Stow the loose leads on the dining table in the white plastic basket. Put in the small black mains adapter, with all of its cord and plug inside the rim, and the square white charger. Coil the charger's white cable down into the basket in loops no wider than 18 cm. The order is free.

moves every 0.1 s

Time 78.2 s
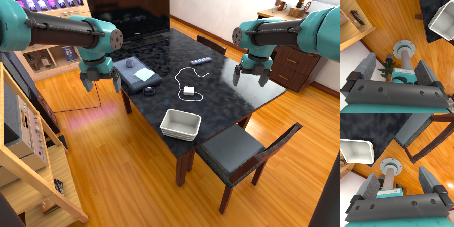C546 R578604395500600500600500495094 L442598379500600500600500494094

R500500500500500500460
R498505505499500500460
R495514514498500501460
R492524524498500501460
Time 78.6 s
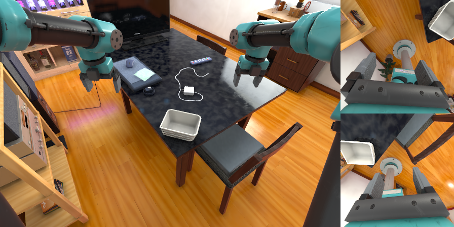C546 R577608399499600498600501495065 L442598379500600500600500494094

R489531531498500500464
R487535535498500500500
R488535535
R488536536501499500500
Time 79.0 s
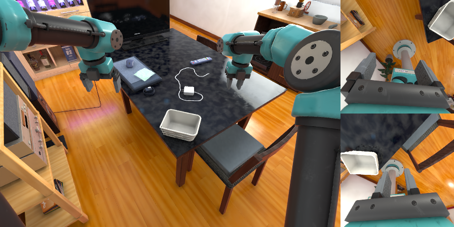C546 R571623414499600496600501496034 L442598379500600500600500494094

R488535537503499500500
R488535537504500500500
R488536537505500499500
R489535536506499499500
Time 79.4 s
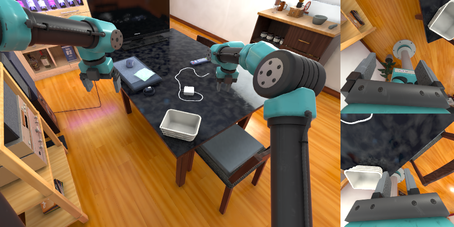C546 R566639430500600501600500496034 L442598379500600501600500494094

R488535537507499499500
R488535538510500499500
R488534539513500499500
R489534540518500499500
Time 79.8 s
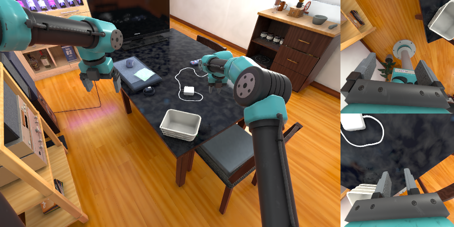C546 R561654447501599517600499497034 L442598379500600500600500494094

R489534541523500499500
R489531539524500499500
R489530538524500499500
R489526534522499500500
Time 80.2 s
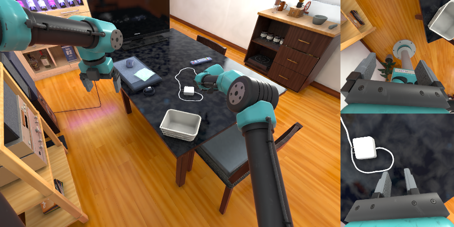C546 R556668463503587548600499496034 L442598379500600500600500494094

R491521526516499501500
R494514517510499501500
R497505508
hold
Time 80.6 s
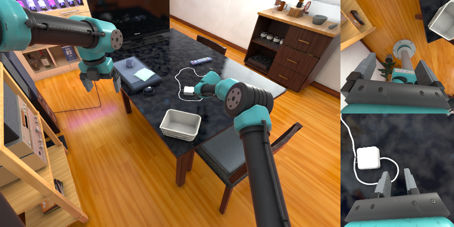C546 R554673469501581559600500497034 L442598379500600500600500494094

R500499501
hold
hold
R500509507498500500494
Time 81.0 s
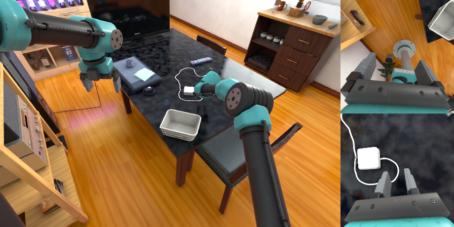C546 R554673470501581559600500497034 L442598379500600500600500494094

R499519513497500500500
R497526513498500500494
R499523512
R499520509502500500500
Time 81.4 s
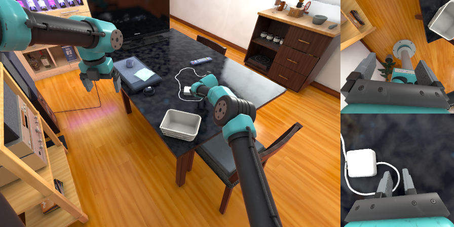C546 R553683475501582557600500497027 L442598379500600500600500494094

R499515506503500500500
R501508503
hold
hold
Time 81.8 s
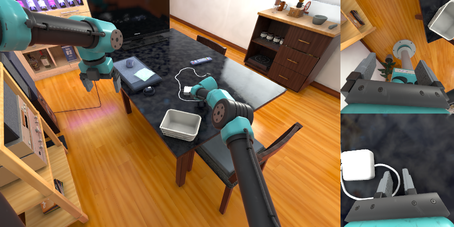C546 R553686476501581558600500497027 L442598379500600500600500494094

R500502501501500500494
hold
R499502500500500500494
R499502500
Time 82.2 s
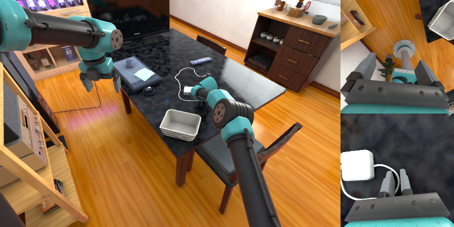C546 R554686476502581559600500497017 L442598379500600500600500494094

R499502500500500500494 L500500500
hold
R501502500500500500497
L500500500
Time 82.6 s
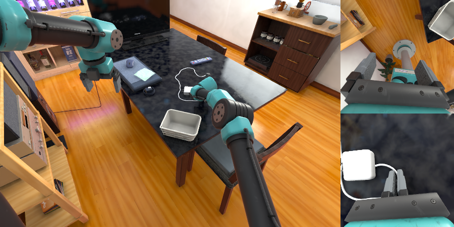C546 R553686476502581559600500497006 L442598379500600500600500494094

R501502500500500500497
hold
hold
hold
R502498488494500500500 L503508507499500500460
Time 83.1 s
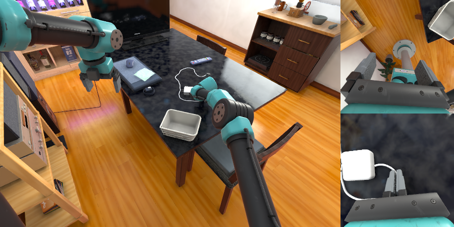C546 R553686476502581558600500497002 L442598380500600500600500494094

R502496475488500500504 L506517514498500500460
R503496464484500500500 L508522518498500500460
R503498457482500500500 L508522519498500499460
R504500454480500501500 L508523520499500499462
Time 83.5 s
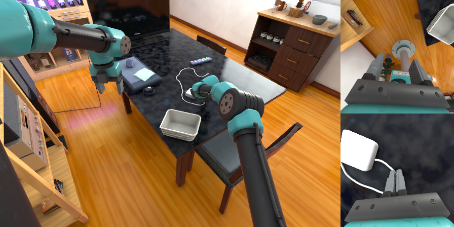C546 R555685460502593538600499497003 L445608387501600497600499494059

R503501454479499501500 L507524520
R502501456482499501500 L508523520
R502501461486500501500 L508523519
R502502468492500500500 L508523520501500501500
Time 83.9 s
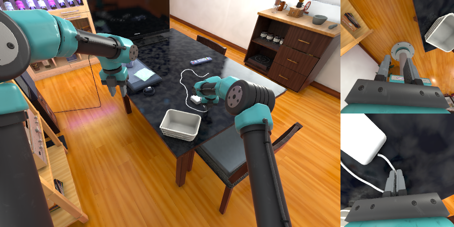C546 R556685442500599515600500498003 L449618396501600497600499494034

R502502475497500500519 L508522519
R501501486 L505512511501500500500
L501504503
hold
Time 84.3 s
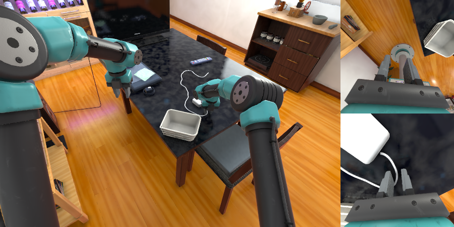C546 R557686437500599515600500498022 L450623400501600498600499494034

R500498500499499500500 L500502501
R500488501 L503510509501500500500
R499476504499497500540 L507519517502500500500
R497465511497491501540 L508523520
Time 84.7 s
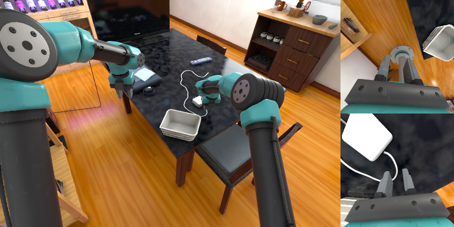C546 R556679438500599513600500502032 L452628405501600500600499494034

R494461519496484502540 L508523520502499501500
R488471530500479502540 L507521518
R483485537506479502540 L506516514502500500500
R484495534510484502540 L503510509
